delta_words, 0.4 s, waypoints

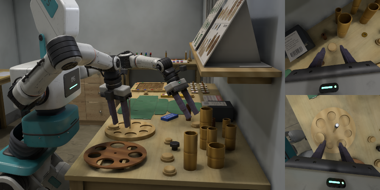R -95 399 1200, 13 98 17, 79 1 -61, 55. L 218 401 1317, 46 83 -33, -58 0 -81, 64. Base. Camera 458, 0 23 97, 100 2 0

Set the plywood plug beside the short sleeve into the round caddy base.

R right 97 up 1 near 131 tipnear 6 cw 5 tipleft 4 open 7 L right 5 near 2 tipright 1
